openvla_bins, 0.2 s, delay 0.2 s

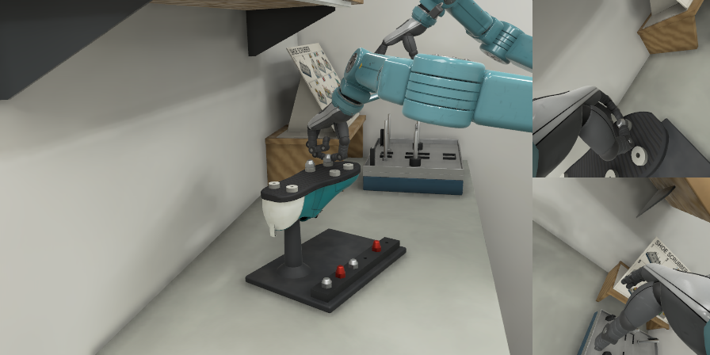R 340 -272 1297, 5 96 28, -88 -9 47, 96, tips 15 -12 123, 21 106 124, 4 106 125. L 131 -32 1068, 5 96 27, 76 14 -64, 5, tips 18 -32 106, 18 -61 108, 7 -43 67. Base. Camera 470, -5 -96 -28

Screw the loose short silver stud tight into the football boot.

128 128 128 128 128 128 255 128 128 128 128 128 128 128 128 128 127 128 129 131 196 148 6 128 130 129 127 125 129 128 128 129 128 128 128
